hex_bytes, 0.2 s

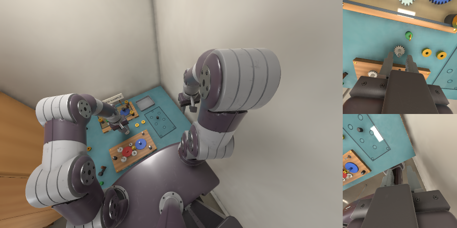R 85 521 350, 1 100 1, 97 -1 26, 36. L -314 706 316, 0 100 1, 85 0 53, 34. Base. Camera 766, 0 85 52, 100 0 0

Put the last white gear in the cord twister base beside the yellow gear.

8008008008008008009F38087F8906800800800A3C800800800
